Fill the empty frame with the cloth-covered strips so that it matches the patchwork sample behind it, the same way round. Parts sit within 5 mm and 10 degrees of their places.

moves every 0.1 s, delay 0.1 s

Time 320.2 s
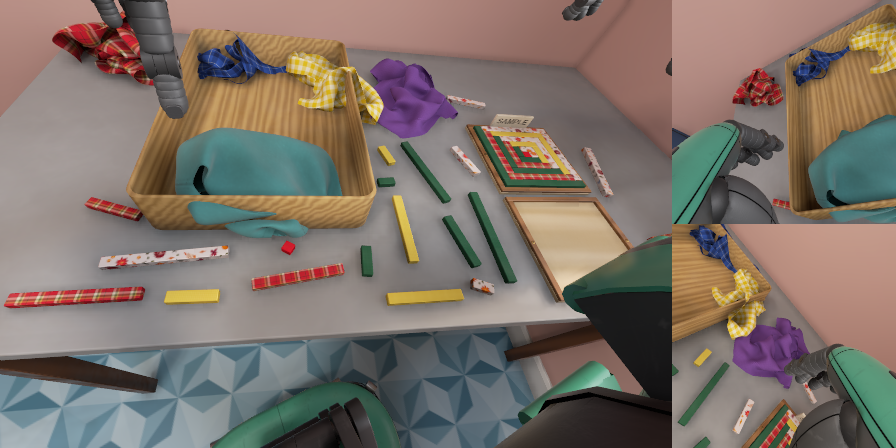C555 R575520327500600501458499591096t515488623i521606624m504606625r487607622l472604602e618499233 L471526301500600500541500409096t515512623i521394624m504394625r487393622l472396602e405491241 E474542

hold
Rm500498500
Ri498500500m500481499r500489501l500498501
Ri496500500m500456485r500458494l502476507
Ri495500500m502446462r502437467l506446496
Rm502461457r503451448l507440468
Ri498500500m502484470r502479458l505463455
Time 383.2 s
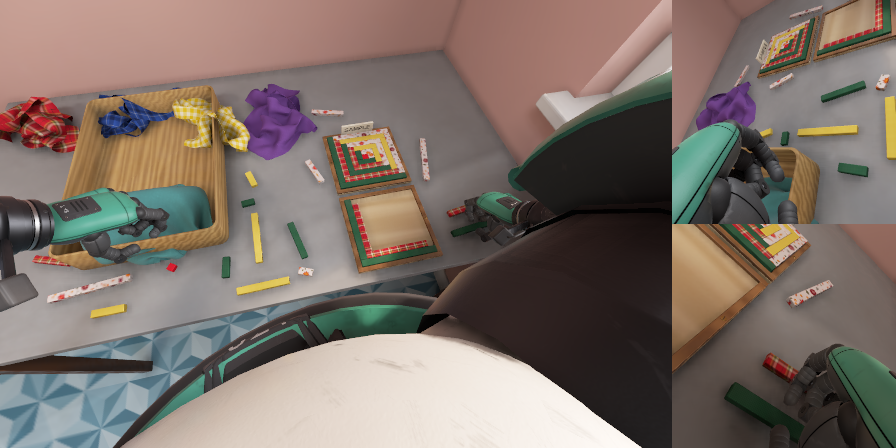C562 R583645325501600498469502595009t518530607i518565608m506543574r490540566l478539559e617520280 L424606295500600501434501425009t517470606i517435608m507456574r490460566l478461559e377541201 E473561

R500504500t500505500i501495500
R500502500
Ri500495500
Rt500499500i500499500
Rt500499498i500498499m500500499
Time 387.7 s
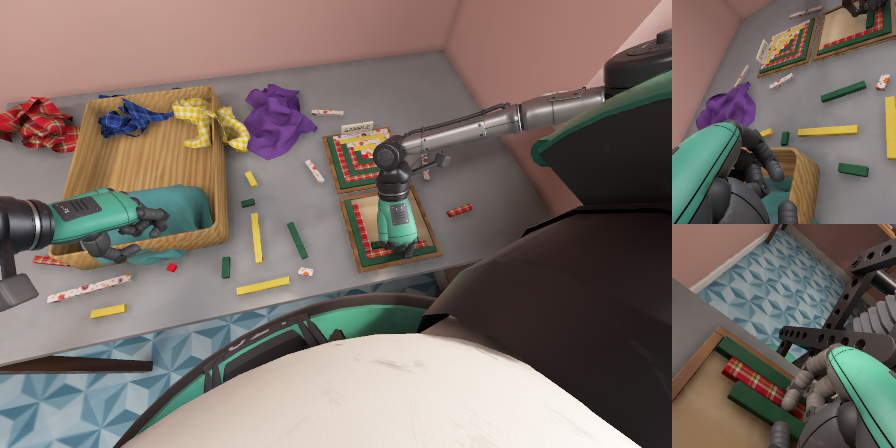C562 R536645314501600502521502402004t518532607i518559608m507545563r490543556l478542551e588547316 L424606295500600501434501425009t517470606i517435608m507456574r490460566l478461559e377541201 E473561

Ri500502500r500499500
Rt500498500i500503500
Rt500497500i499505500m500500501r500500501l500500501
Rt499498500m500499505r500500503l500500503
Rm500498507r500499504l500499503
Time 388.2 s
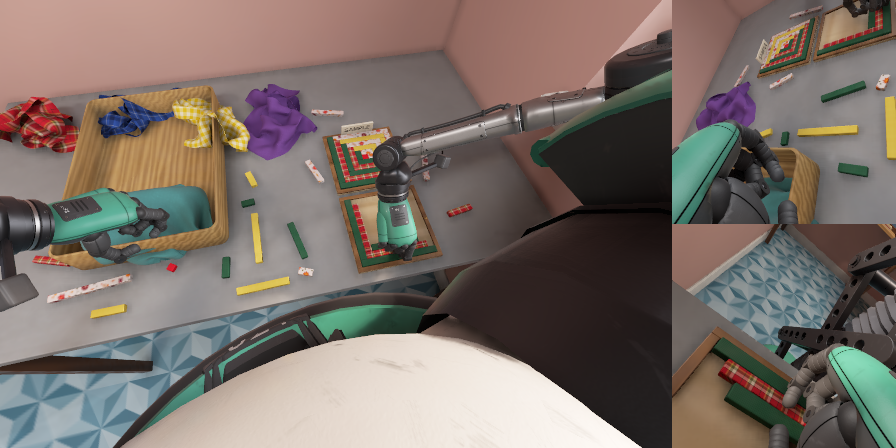C562 R535645314501600502521502402009t518530607i518563608m507544564r490542557l478541552e588547316 L424606295500600501434501425009t517470606i517435608m507456574r490460566l478461559e377541201 E473561

Rm500499507r500499507l501498505
R500499500m500500505r500499505
R500496500r500499503l501499503
R499492500r500500502
R493484501500504500500m500500501l500500502
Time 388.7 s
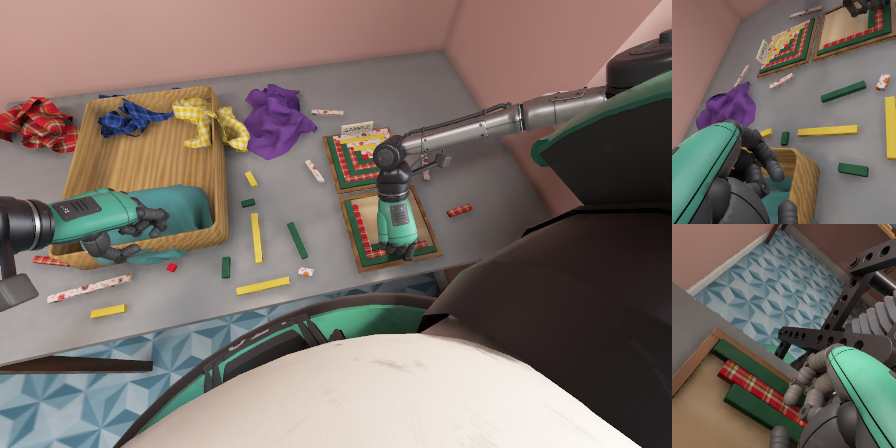C562 R535644314501600502521502402010t517529607i517564608m507543572r490540564l479539558e588546315 L424606295500600501434501425009t517470606i517435608m507456574r490460566l478461559e377541201 E473561

R484478501500511500500m500500502
R469478502500521500500r500500501
R457484502500530500500e493498506
R451491502500533500500
R453497502500532501500
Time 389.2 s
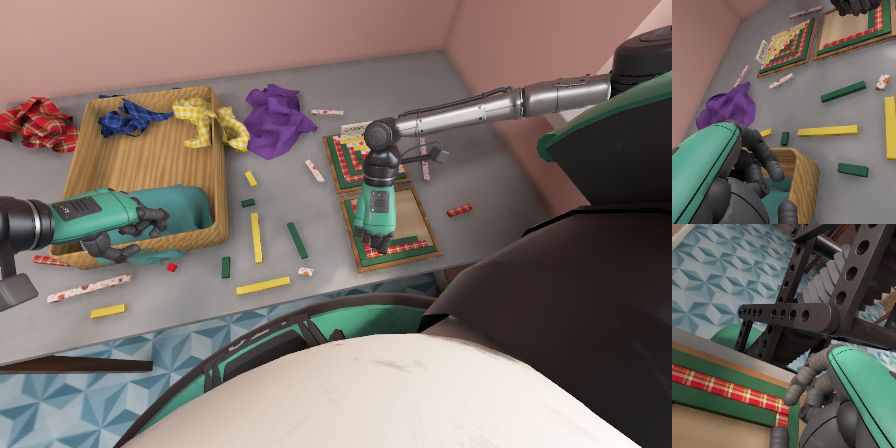C562 R522635314501600502489502401010t517529607i517564608m507543574r490540566l478539559e588544316 L424605295500600501434501425009t517470606i517435608m507456574r490460566l478461559e377541201 E473561

R462499501500526501500
R473499501500519501500
R486500500500511501500
hold
hold
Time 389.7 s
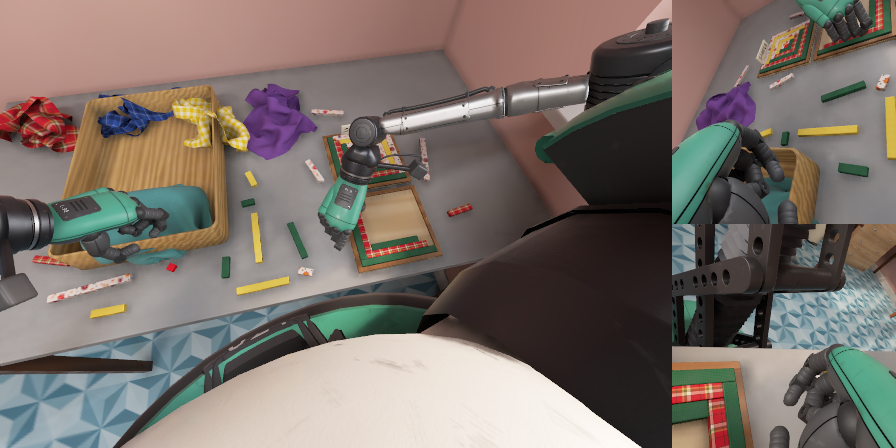C562 R507634315502600501455502411010t517529607i517564608m507543574r490540566l478539559e584547318 L424605295500600501434501425009t517470606i517435608m507456574r490460566l478461559e377541201 E473561

hold
R500499500 L500501500
Re501501501 L500505500e501509499
Re503504501 L500510500e502519498
Re505509501 L500515499499500499500e502527497
Re506511501 L500516500e501528498
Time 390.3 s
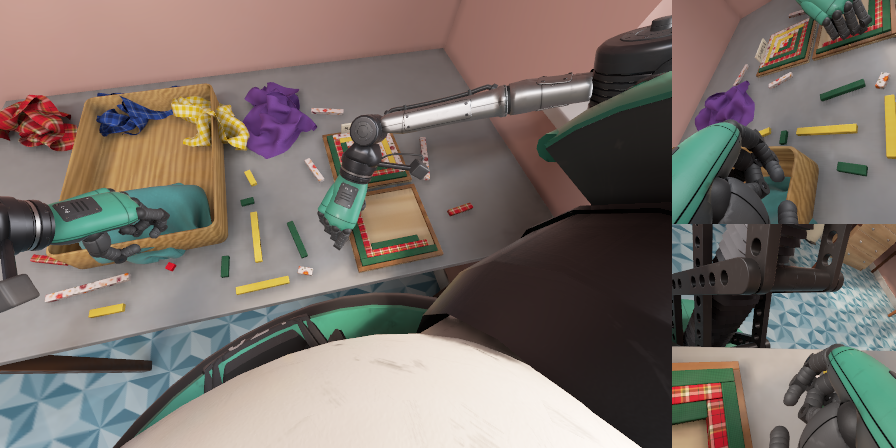C562 R507632314501600502455502411010t517529607i517564608m507543574r490540566l478539559e585546318 L424606295500600501434501425009t517470606i517435608m507456574r490460566l478461559e378543200 E473561

Re506512501 L501518500e501529498
Re506512501 L501517500e501527498
Re505511500 L500515500e501525498
R500500500e503509501 L500511500e502521498
Re501505501 L500506500e502516498
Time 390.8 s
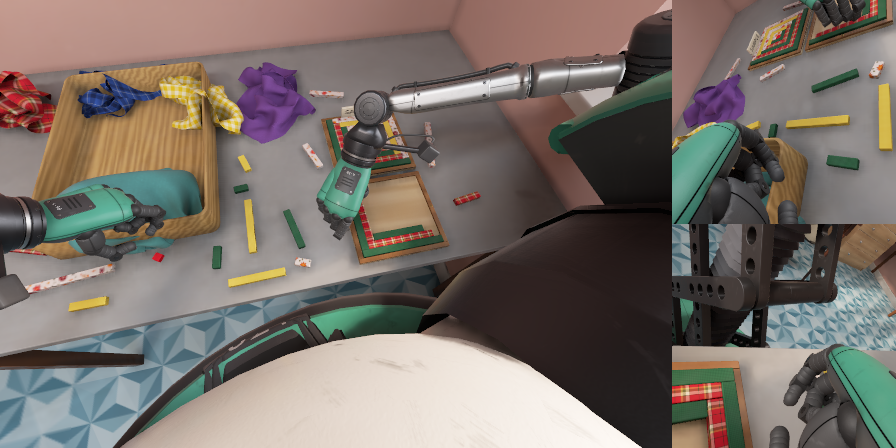C564 R509622312501600502455502411010t517529607i517564608m507543574r490540566l478539559e589541316 L425605292501600501434501425009t517470606i517435608m507456574r490460566l478461559e380547197 E473561

Le502509498
hold
hold
L500501500500500501500
hold
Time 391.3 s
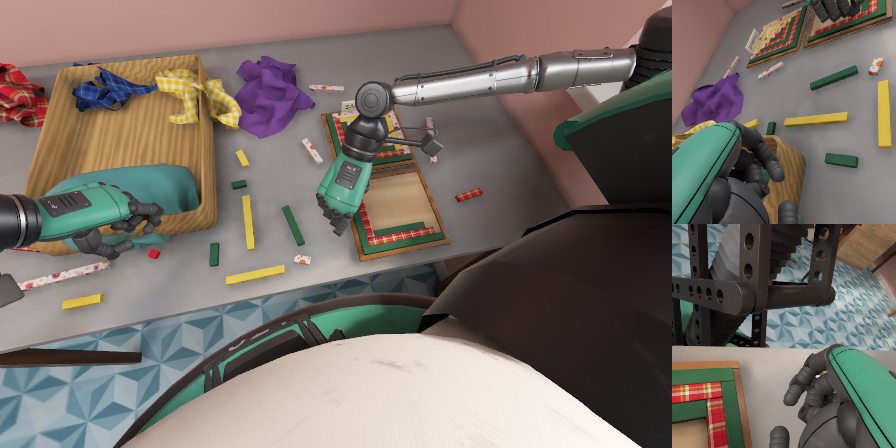C564 R509620312501600502455502411010t517529607i517564608m507543574r490540566l478539559e590540315 L426604292501600501434501425009t517470606i517435608m507456574r490460566l478461559e381550196 E473561

R496500500500503499500
R484500501500511499500
R470500501501520500500
R458501501501529500500
R451503501501534500500
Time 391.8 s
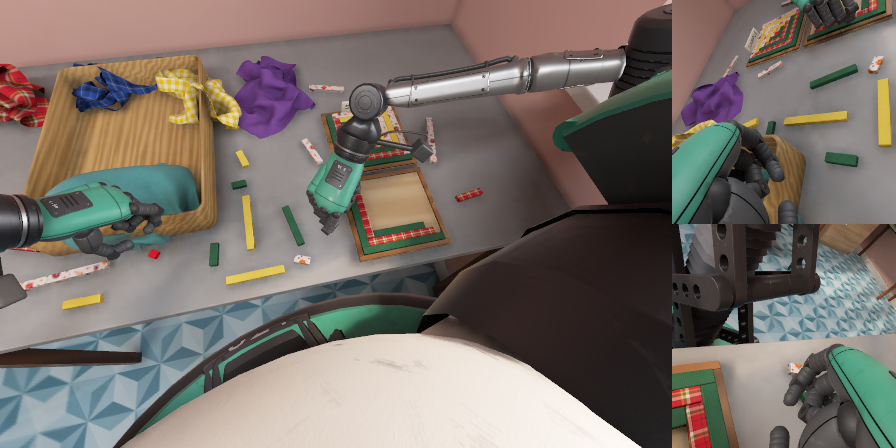C564 R503620312502600502443503418010t517529607i517564608m507543574r490540566l478539559e588541317 L425604292500600501434500425009t517470606i517435608m507456574r490460566l478461559e381550196 E473561

R452510501500534501500
R460516501500529501500
R474520500501519501500
R486518500501510501500
R495511500
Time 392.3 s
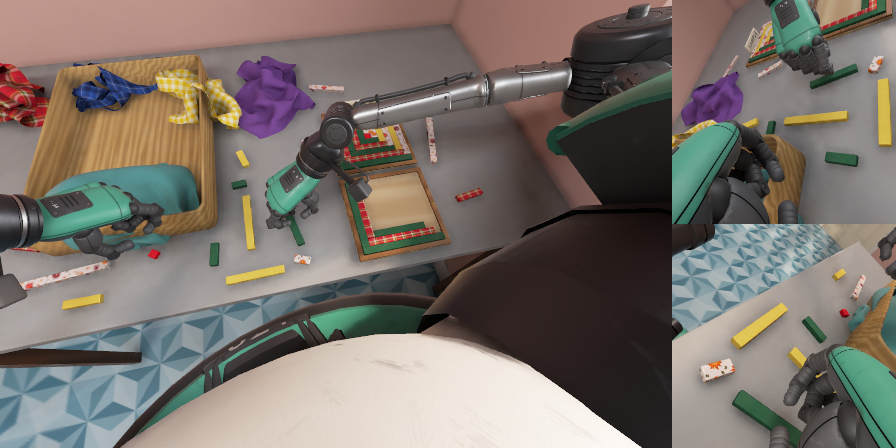C564 R482626313504600501410504456010t517529607i517564608m507543574r490540566l478539559e578547320 L426604292500600501434500425009t517470606i517435608m507456574r490460566l478461559e381550196 E473561

hold
hold
R501505500501500501500
R501510501
R501511501
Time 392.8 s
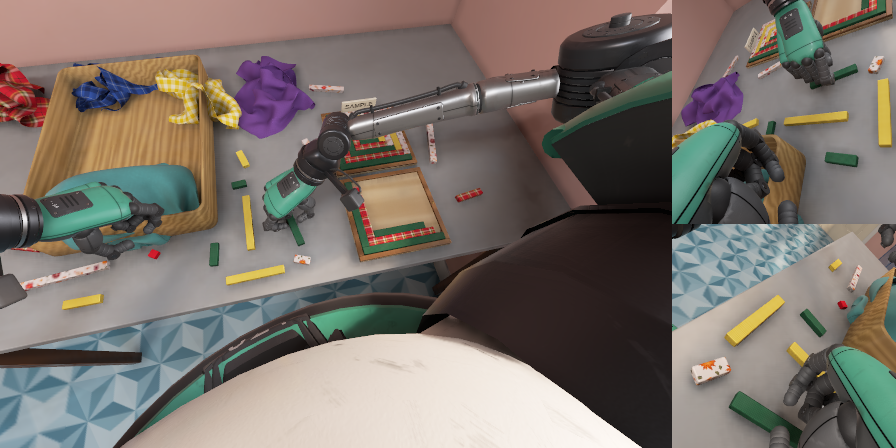C564 R481630313503600501409503459010t517529607i517564608m507543574r490540566l478539559e577549320 L426604292500600501434500425009t517470606i517435608m507456574r490460566l478461559e381550196 E473561

R500507500t500503500i500497500
R500504500t500505500i501495500
R500502500i501495500e499498501
Ri501495500e500498501
Rt500498499i500499499
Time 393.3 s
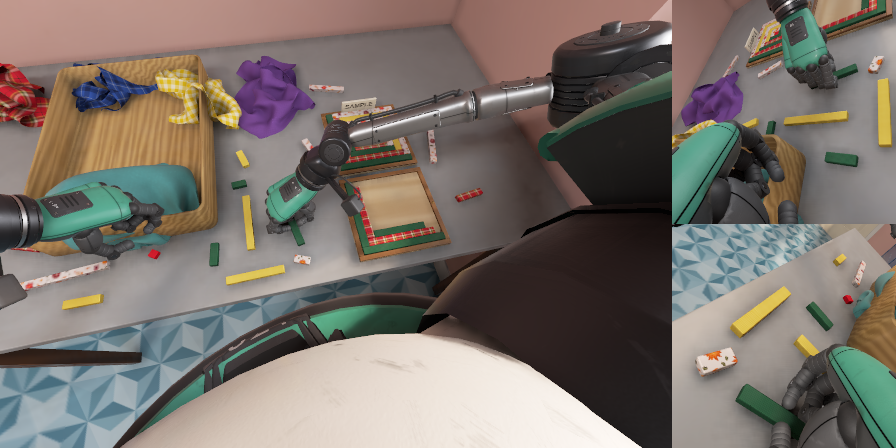C564 R481633313502600501409503459004t517533607i518560608m507543574r490540566l478539559e577550320 L426604292500600501434500425009t517470606i517435608m507456574r490460566l478461559e381550196 E473561

Rt500500498i500498498m500500499
Rt500502498i500497498m500500497r500500498l501500498
Rt501504498i501495498r500500497
Rt501504498m500500497r500500497l501500497
Rt500505497i501493497m500500497r500500497
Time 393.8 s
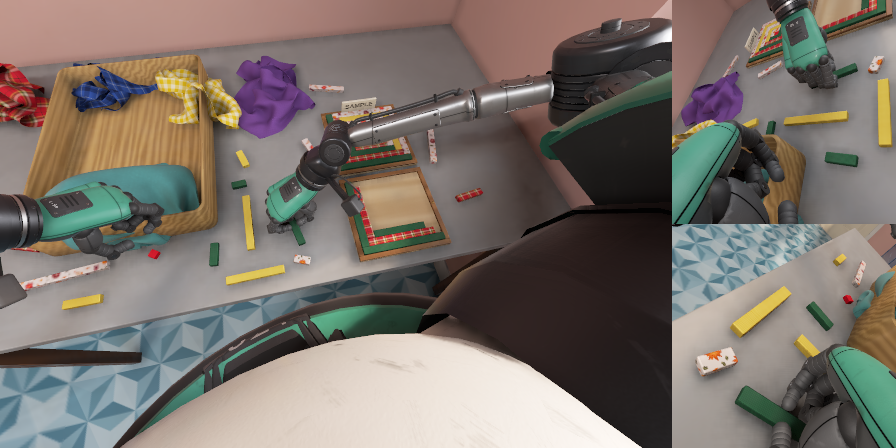C564 R481633313502600502409503459004t517532606i518559608m507543572r490540564l479539558e577550320 L426604292500600501434500425009t517470606i517435608m507456574r490460566l478461559e381550196 E473561

R500497500t500506497m500500497r500500497l501500498
R501492500m500500497r500500497l500501498
R506480502500501500500
R515471504500503500500m500500497r500501497l500500498
R533471508500505500500m500500497l500501498
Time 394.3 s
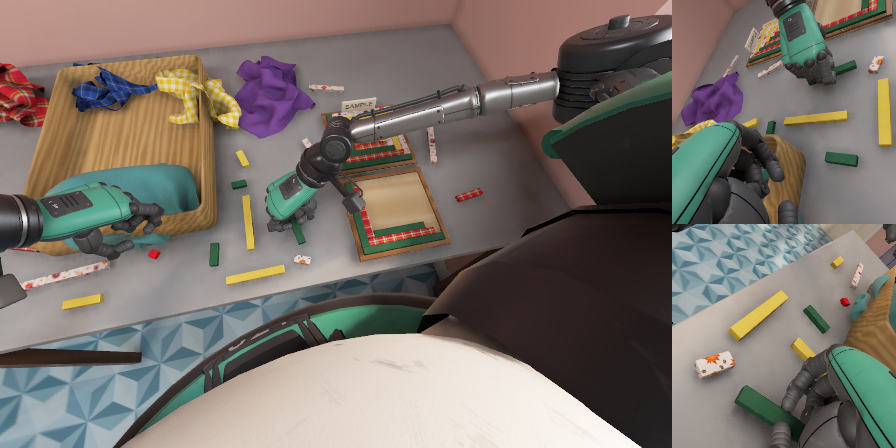C564 R482630313502600501409503459003t518533607i518559608m507543567r490540560l479540554e578548320 L426604292500600501434500425009t517470606i517435608m507456574r490460566l478461559e381550196 E473561

R549477511500507500500 L501499499
R560487514500508500500m500501498r500501498l500501498
R563496515499509500500
R560505514499509499500
R554511513499508499500m500501499r499501499
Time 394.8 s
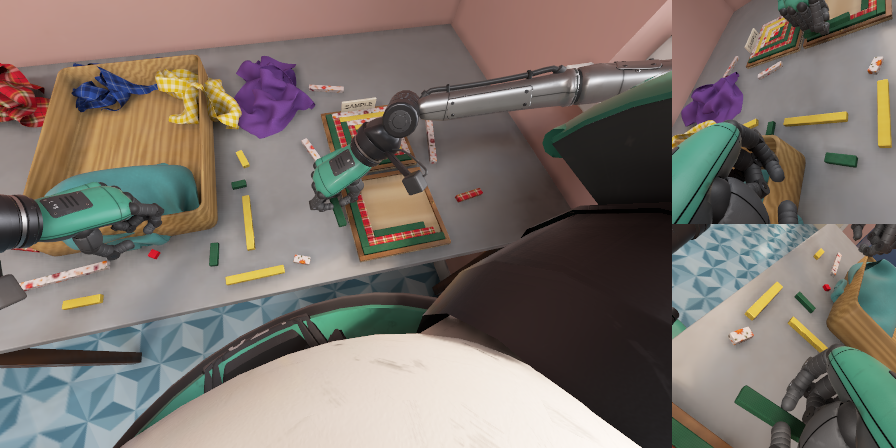C564 R506620319502600502405502470004t518533607i518559608m507544564r490542557l478541551e600537307 L426604291500600501434501425009t517470606i517435608m507456574r490460566l478461559e381550196 E473561

R539517509500505499500
R524518506500503500500
R511512502
R504505501500501499500
hold
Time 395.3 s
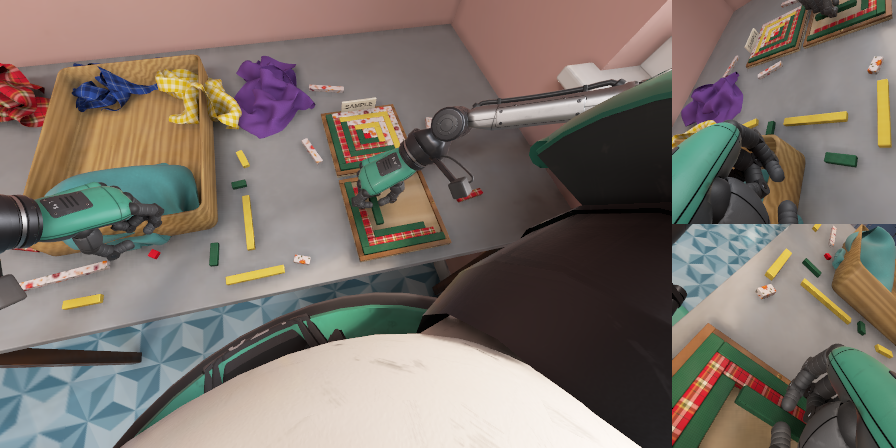C564 R524627323502600501402502479004t518533607i518559608m507545563r490542556l478541551e608533299 L426604291500600501434500425009t517470606i517435608m507456574r490460566l478461559e381550196 E473561

hold
R499504500499500500500
R498509501
R498510501
R499507500
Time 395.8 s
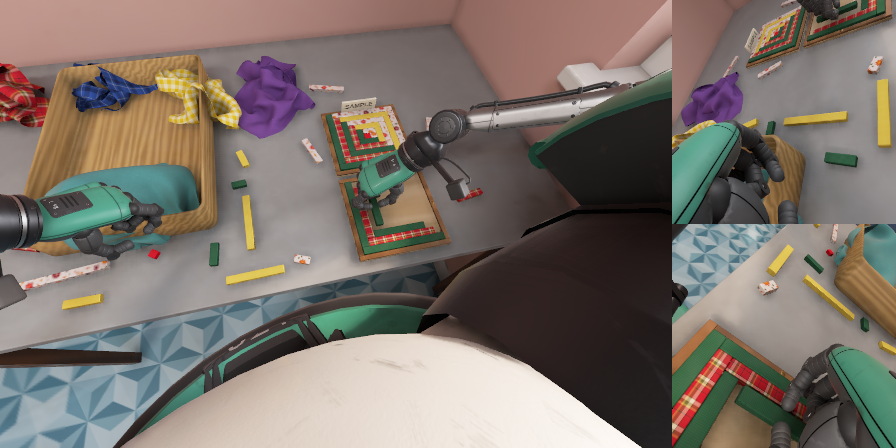C564 R523629323502600500402502479004t518533607i518559608m507545563r489542556l478541551e607534300 L426604291500600501434500425009t517470606i517435608m507456574r490460566l478461559e381550196 E473561

R497503496 L500500500
R495500493t500505498i501494498
R496499494t500502499i500498499
Rt500499500i500501500
Rt500498500i500502500
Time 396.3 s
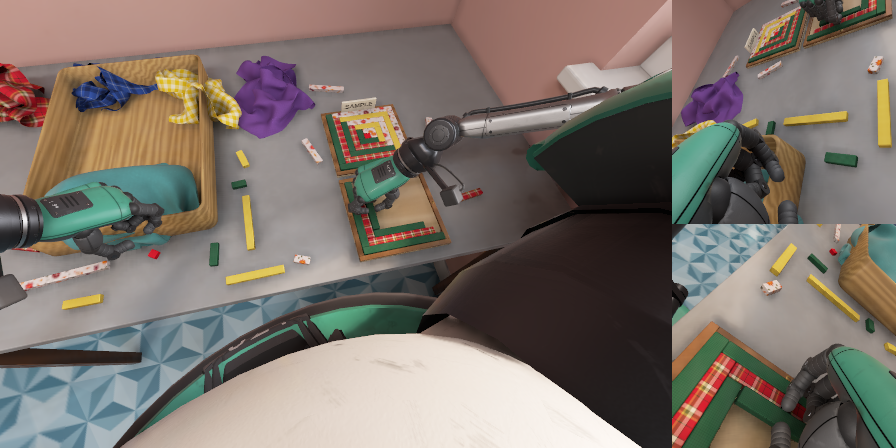C564 R522631321503600500402503479004t518532607i518559608m507545563r489542556l478541551e606535301 L426604292500600501434500425009t517470606i517435608m507456574r490460566l478461559e381550196 E473561

R500499500t500497501i500503500
Rt500497500i499505500m500499504r500500503l500500502
Rt500499499m500499506r500499504l500499503
Rm500500506r500498507l501498506
Rm499500506
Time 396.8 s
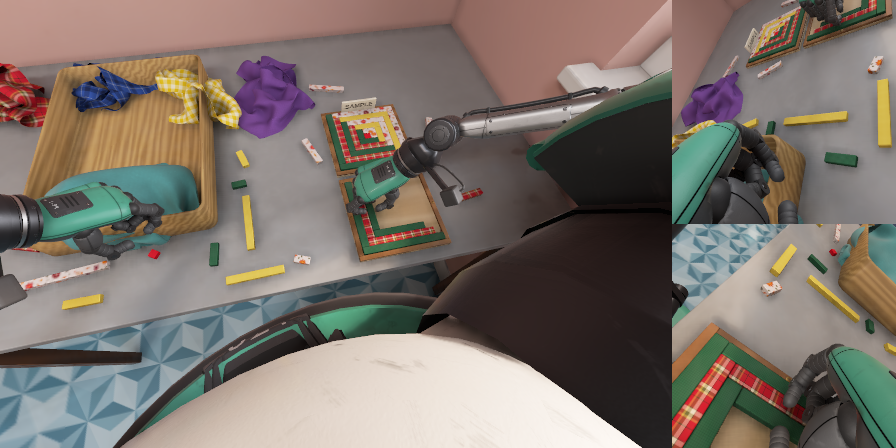C564 R522630321503600500402503479010t517529607i518564608m507544566r490542558l478541553e606535301 L426604292500600501434500425009t517470606i517435608m507456574r490460566l478461559e381550196 E473561

Rm499500505r500500503l500500503 L498500501
R500496500m500499504r500500502l500500502 L485500507500497499500
R500492500m500500502r500500502 L469499515499494498500
R503482502 L453499521498491498500
R508473504m500500501r500500502l501500501 L442500523498489498500
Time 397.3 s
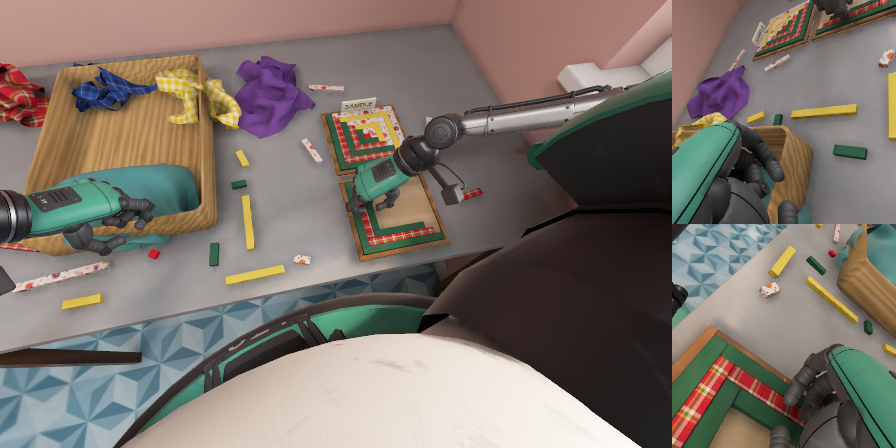C564 R522629321502600500402502479010t517529606i517565608m506543573r490540565l478539558e607534300 L420604294501600500437501423009t517470606i517435608m507456574r490460566l478461559e381550196 E473561

R520467509500502501500 L436500521498487497500
R532468514500503501500 L435500518497486497500
R542475518499504501500e516483470 L434499513497486497500e500501509
R547485520499504501500e513488473 L434500509498486497500
R548493521500505501500e509492478 L432502504498485497500
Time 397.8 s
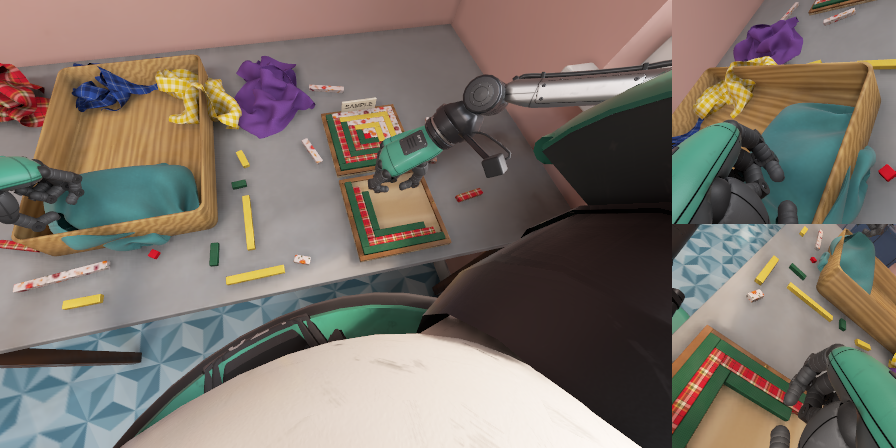C564 R531615325501600501402501482010t517529606i517565608m506543574r490540566l479539559e614526289 L392605304506600496453500412009t517470606i517435608m507456574r490460566l478461559e381552203 E473561

R545498519500504500500e506495484 L433507499498484497500
R536500515500503500500 L438519493498484496500
R525500511500502500500 L445532488498485496500
R513500506 L458543487499488497500
L471548488499491499500
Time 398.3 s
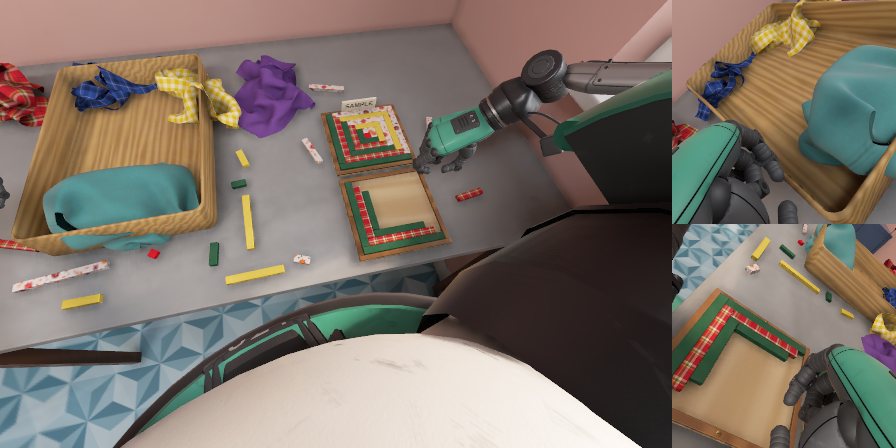C564 R553612335499600500401499489010t517529606i517565608m506543574r490540566l479539559e617523281 L357611303517599495480499402009t517470606i517435608m507456574r490460566l478461559e381554210 E473561

L485544492500495500500
L493533497500497501500
L498518499500499501500
hold
hold
